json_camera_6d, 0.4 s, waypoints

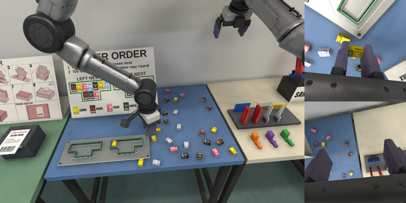R 316 -287 724, 4 48 87, 100 -8 0, 94. L -11 103 701, 6 77 63, -49 -53 69, 25. Base. Camera 576, -6 -77 -63
{"right": {"position": [0.316, -0.287, 0.724], "rotation": [-0.075, -0.871, 0.485, 0.996, -0.084, 0.005], "gripper": 0.094}, "left": {"position": [-0.011, 0.103, 0.701], "rotation": [-0.872, 0.348, -0.343, -0.485, -0.531, 0.695], "gripper": 0.025}, "base": [0.000, 0.000, 0.000]}

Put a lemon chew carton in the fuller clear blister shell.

{"right": {"position": [0.316, -0.287, 0.724], "rotation": [-0.076, -0.871, 0.485, 0.996, -0.084, 0.004], "gripper": 0.094}, "left": {"position": [-0.104, 0.128, 0.682], "rotation": [-0.976, 0.180, -0.121, -0.207, -0.607, 0.767], "gripper": 0.020}, "base": [0.000, 0.000, 0.000]}
